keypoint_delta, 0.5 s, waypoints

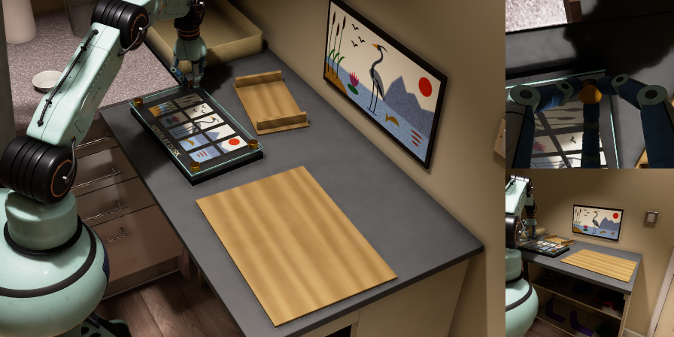R -175 1120 1725, 0 100 -2, 99 0 -15, 18, tips 0 -17 146, 16 8 146, -13 10 146. Base. Camera 1171, 0 64 77, 100 0 0

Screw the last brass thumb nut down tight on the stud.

R500500500514500500486500502t500516492i478496489m515482488 B499500500
